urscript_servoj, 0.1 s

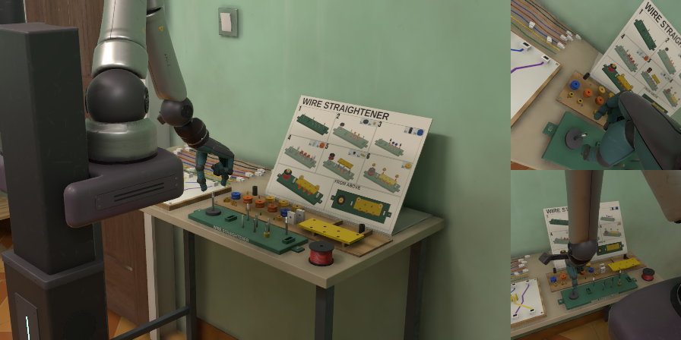R joints -47 44 -17 127 34 -21 6, 436 164 87, 0 -1 -100, 100 -7 0, 29, tips 15 16 125, 15 77 125, 6 43 74, -9 41 66, -21 39 60. Torso joints 768. Base. Camera -634 -1068 632, 67 68 -30, 71 -70 0
servoj([-0.8198, 0.7603, -0.3035, 2.2094, 0.6002, -0.3688, 0.0988])
rq_move(179)
set_thumb([0.015, 0.016, 0.125])
set_index([0.015, 0.077, 0.125])
set_middle([0.006, 0.043, 0.074])
set_ring([-0.009, 0.041, 0.066])
set_little([-0.021, 0.039, 0.060])
set_torso([0.768])
set_base([0.000, 0.000, 0.0000])

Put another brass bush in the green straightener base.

servoj([-0.5646, 0.7833, -0.1776, 2.1506, 0.2836, -0.3980, 0.1039])
rq_move(224)
set_thumb([0.015, 0.028, 0.125])
set_index([0.015, 0.065, 0.125])
set_ring([-0.010, 0.041, 0.066])
